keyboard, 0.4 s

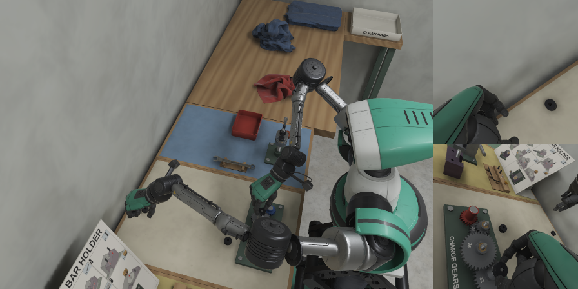R 196 1070 795, 0 100 1, -86 1 -51, 9, tips 14 30 124, 19 64 125, 6 45 63, -10 42 57, -22 42 52. L -200 1039 748, -1 100 0, 97 1 -26, 22, tips 15 -21 124, 15 -73 125, 6 -43 74, -10 -41 65, -21 -39 59. Base. Camera 1142, 3 70 72, 100 -4 0

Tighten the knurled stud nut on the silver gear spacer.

R> s1 e45 x9 thumb 1 0 0 ring 0 2 -1 little -1 1 -2
